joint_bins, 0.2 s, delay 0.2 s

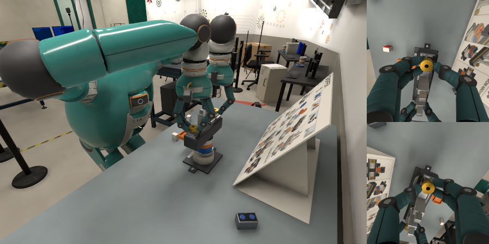R joints 129 74 -80 104 -68 96 44, 484 -199 171, 0 0 -100, -97 -26 0, 18, tips 0 -19 145, 12 17 145, -12 16 146. L joints 136 29 -80 69 -69 95 66, 510 -71 170, 0 0 -100, 100 -7 0, 17, tips 0 17 144, 12 -18 146, -12 -16 146. Torso joints 391. Base. Camera 651 -602 433, -38 78 -50, 90 43 -2

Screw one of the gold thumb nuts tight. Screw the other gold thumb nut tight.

138 129 115 128 132 123 207 4 128 120 131 128 132 129 128 133 130 124 126 135 127 122 133 46 4 128 133 130 128 122 130 128 124 129 128 128 128 128
